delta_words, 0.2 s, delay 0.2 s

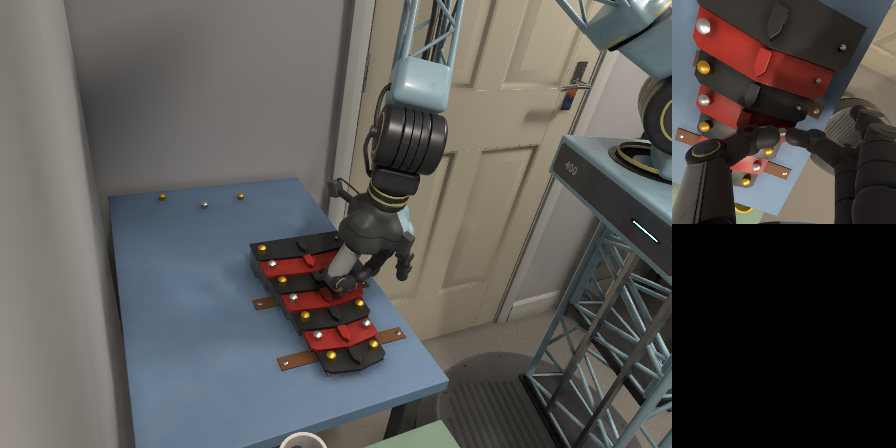R 90 509 621, -12 99 12, 71 0 70, 6, tips 0 -17 158, 30 95 176, 0 12 160, -30 96 176. Camera 555, 6 54 84, 99 -11 0

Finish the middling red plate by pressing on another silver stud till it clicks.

R down 2 tipaway 0 close 6t500513492i500502499m500481488r500501499
